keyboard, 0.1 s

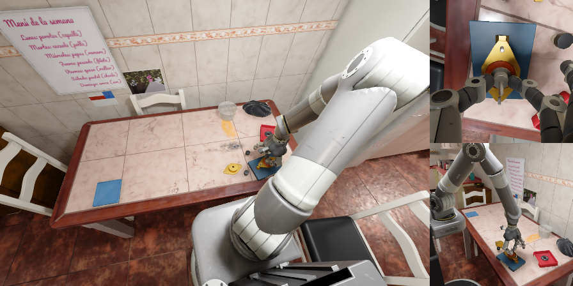R 292 808 469, 0 100 0, -38 0 92, 19, tips 0 -23 175, 30 95 176, 0 19 178, -30 95 176. Base. Camera 901, 0 82 58, 100 0 0

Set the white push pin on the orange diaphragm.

> f2 x15
